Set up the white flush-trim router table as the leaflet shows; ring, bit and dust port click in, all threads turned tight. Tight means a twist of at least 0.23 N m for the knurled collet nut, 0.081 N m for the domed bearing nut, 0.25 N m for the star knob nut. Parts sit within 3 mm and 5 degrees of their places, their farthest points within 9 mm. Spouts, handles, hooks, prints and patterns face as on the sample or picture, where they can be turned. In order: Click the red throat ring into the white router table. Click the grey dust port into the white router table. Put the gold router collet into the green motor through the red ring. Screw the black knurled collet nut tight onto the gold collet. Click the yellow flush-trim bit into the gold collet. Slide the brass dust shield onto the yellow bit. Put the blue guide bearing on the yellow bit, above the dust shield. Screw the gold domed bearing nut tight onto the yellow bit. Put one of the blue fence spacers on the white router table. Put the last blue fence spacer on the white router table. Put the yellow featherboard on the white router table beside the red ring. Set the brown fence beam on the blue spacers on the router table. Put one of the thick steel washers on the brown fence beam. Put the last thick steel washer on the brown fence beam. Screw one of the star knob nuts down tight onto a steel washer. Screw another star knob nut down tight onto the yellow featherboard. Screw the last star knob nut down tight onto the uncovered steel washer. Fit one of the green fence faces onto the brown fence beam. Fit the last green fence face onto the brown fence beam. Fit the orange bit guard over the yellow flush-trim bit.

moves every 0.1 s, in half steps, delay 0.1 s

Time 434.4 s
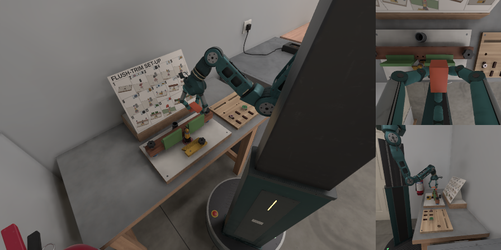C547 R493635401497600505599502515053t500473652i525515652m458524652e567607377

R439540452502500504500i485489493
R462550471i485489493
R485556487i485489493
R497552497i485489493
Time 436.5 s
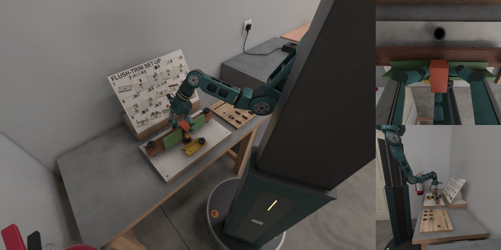C547 R486652396504600495599497516053t500473652i525515652m458524652e561605377

R501506498t500513496i485489494m516490497
R501498498i485489494m516490497
R501490498i485489494m516490497
R501484498i485488493m516490496
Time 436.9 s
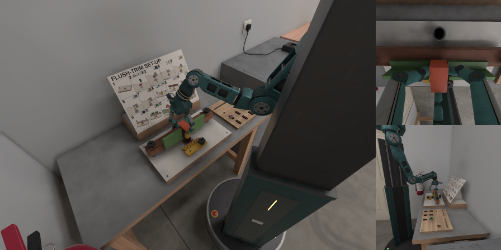C547 R486651396504600495599497516053t500473653i525515652m458524652e561605377

R500480500i485488493m516490496
Ri485488493m516490496
Ri485488493m516490497
Ri485488493m516490497
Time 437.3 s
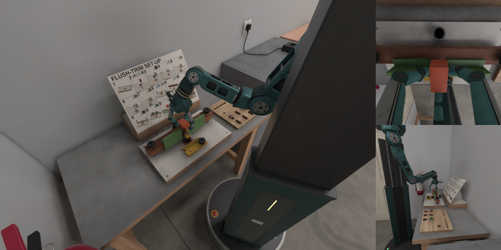C547 R486649396504600495599497516053t500473653i525515652m459524652e561605378

Ri486488493m516490497
Ri486488493m516490497
R500508500i486488493m516490497
R501518498i486488494m516490497
R501520498i486488494m516490497
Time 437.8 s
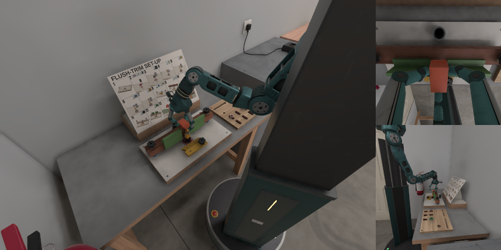C547 R486650396504600495599497516053t500473653i525515652m459524652e561605377

R500516500i486488494m516490497
R500508500i486488493m516490497
Ri486488493m516490497
Ri486488493m516490497
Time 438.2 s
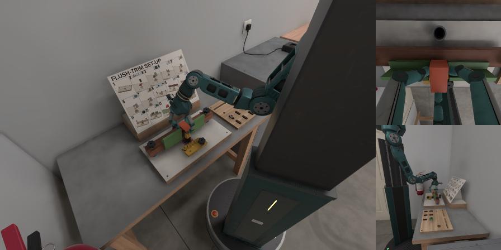C547 R486653396504600495599497516053t500473653i525515652m458524652e561605377

Ri486488493m516490497
R500502500i486487494m516490497
R500508500i486487494m516490497
R500512500i486487494m516490497
R500516500i486487493m516490497
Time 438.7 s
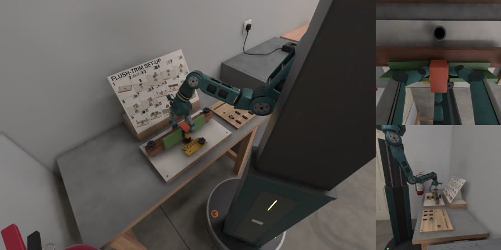C547 R486654396504600495599497516053t500473653i525515652m458524652e561605377

R500516500i486487493m516490497
R500512500i486487493m516490497
Ri486487493m516490496
R500508500500500500500i486487494m516490497
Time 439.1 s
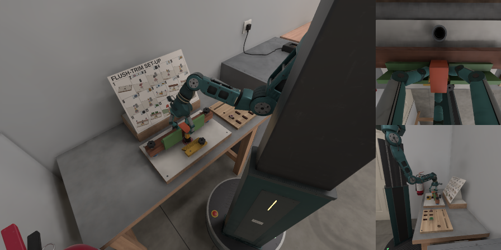C547 R486655396504600495599497516053t500473652i525515652m458524652e562606377

Ri486487494m516490497
Ri486487494m516490497
Rt500510497i490490496m512492498
R500504500t500503499i496497499m504497500
R500500500t500499500i501500500m499500500
R501500498t500499500
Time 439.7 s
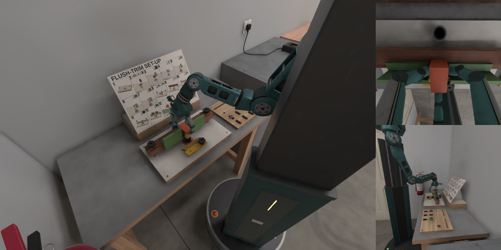C547 R486655396503600495599497516055t500472653i526515652m457525652e562606377

R503498497t500499500i501501500m499501500
R503488497t500498500i502501500m498501500
R503472497
R505448494t500489499i509505500m493504500
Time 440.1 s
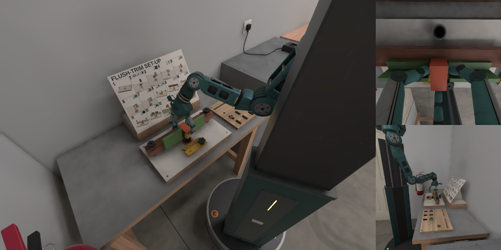C547 R486653395504600495599497516060t500470653i528516653m456526652e562606377

R509430489t500482499i513508500m489506500
R520422475503500503500t500479500i517510500m486508500
R531422463506500502500t500480500i517510500m485509500
R536430457506500502500t500484500i515509500m486508500
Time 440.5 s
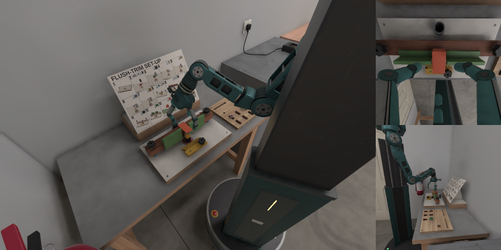C547 R490637390502600497599499516099t500447653i545526653m441534652e563606375

R533438460506500502500m492504500
R524452471m498501500
R515468481502500501500m502499500
R505486491m503498500
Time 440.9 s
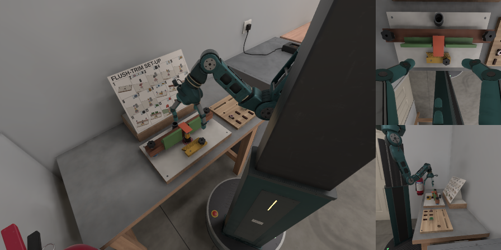C547 R496626384500600500599500516117t500437652i555532653m435537653e565607373

R503496497m504498500
Rm504498500
Rm504498500
Rm504498500
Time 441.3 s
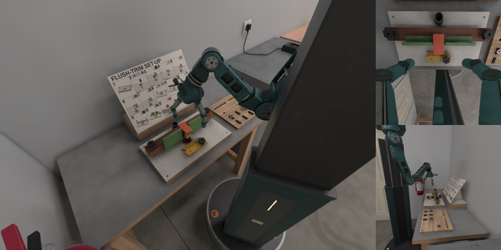C547 R496626383500600500599500516114t500437652i555532653m440535652e565607373

Rm504498500
Rm504498500
Rm504498500
hold
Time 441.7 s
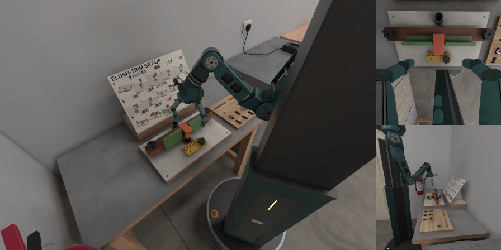C547 R496626383500600500599500516111t500437652i555532653m444532652e565607373

hold
hold
hold
hold
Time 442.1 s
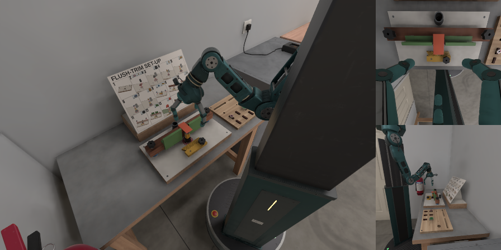C547 R496626383500600500599500516110t500437652i555532653m445532652e565607373

hold
hold
hold
hold
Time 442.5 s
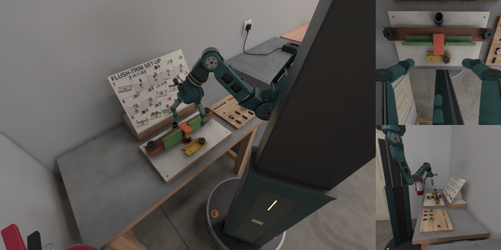C547 R496626383500600500599500516110t500437652i555532653m445532652e565607373

done
